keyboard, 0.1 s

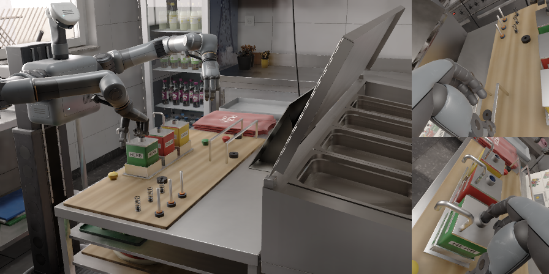R -256 501 1514, -4 100 -7, 60 8 80, 59, tips 17 -5 123, 28 96 125, 6 44 74, -13 40 66. L 1 408 1798, -1 100 1, -16 -1 99, 36, tips 17 -21 124, 26 -73 124, 6 -73 124, -13 -40 67. Base. Camera 649, -1 31 95, 100 2 0

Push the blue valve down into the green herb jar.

R> x15
